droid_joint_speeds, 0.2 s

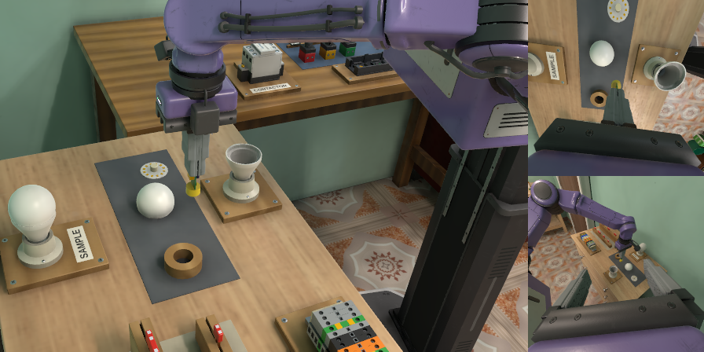R joints 117 62 119 123 97 75 -20, 365 -68 431, 43 76 -48, 90 -36 24, 94. L joints 130 28 45 84 102 88 -71, 566 187 118, 1 0 -100, -99 -14 -1, 0. Torso joints 781. Camera 682 852 626, -25 -75 -61, -97 25 9

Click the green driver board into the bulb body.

[0.00, 0.00, 0.00, 0.00, 0.00, 0.01, 0.00, 0.00, 0.43, 0.03, 0.06, 0.55, 0.12, 0.07, 0.44, 1.00, -0.002]
